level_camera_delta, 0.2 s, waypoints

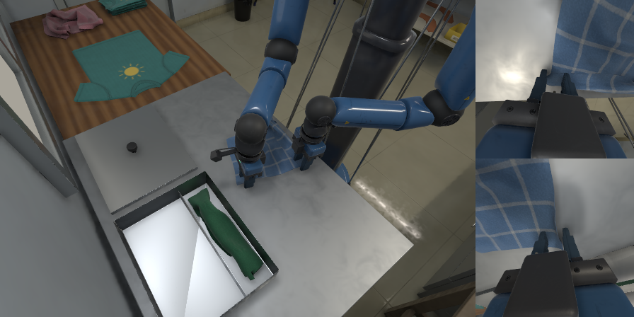R 42 716 441, 0 100 0, 33 0 -95, 32. L 218 715 506, -1 100 0, -38 0 93, 31. Base. Camera 729, 2 81 58, 100 -2 0

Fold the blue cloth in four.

R497503506500500500468 L499504504500500500490 B500500500
